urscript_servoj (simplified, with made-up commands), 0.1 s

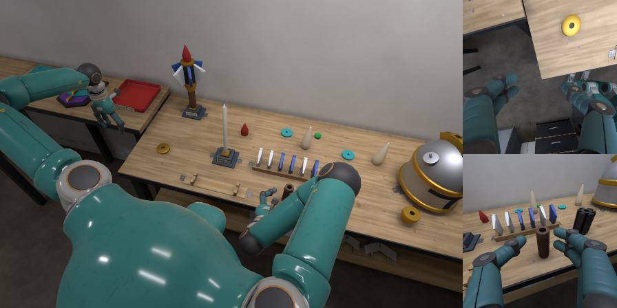R joints 103 23 -133 128 7 -110 -116, 444 -94 126, 96 2 -28, 1 -100 -1, 43, tips 0 -31 146, 12 30 147, -12 30 147. L joints 94 115 -100 100 -75 72 -89, 333 574 197, 1 0 -100, 0 -100 0, 68, tips 0 43 146, 12 -42 147, -12 -42 147. Torso joints 472. Base. Camera -74 -215 948, 54 34 -77, 53 -85 0
right: servoj([1.7894, 0.4042, -2.3186, 2.2284, 0.1245, -1.9168, -2.0328])
right: rq_move(168)
right: set_thumb([0.000, -0.031, 0.146])
right: set_index([0.012, 0.030, 0.147])
right: set_middle([-0.012, 0.030, 0.147])
left: servoj([1.6350, 2.0020, -1.7454, 1.7423, -1.3017, 1.2495, -1.5580])
left: rq_move(118)
left: set_thumb([0.000, 0.043, 0.146])
left: set_index([0.012, -0.042, 0.147])
left: set_middle([-0.012, -0.042, 0.147])
set_torso([0.472])
set_base([0.000, 0.000, 0.0000])

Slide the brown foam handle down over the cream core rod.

right: servoj([1.7847, 0.4075, -2.3291, 2.2058, 0.1140, -1.8945, -2.0301])
right: set_thumb([0.000, -0.030, 0.145])
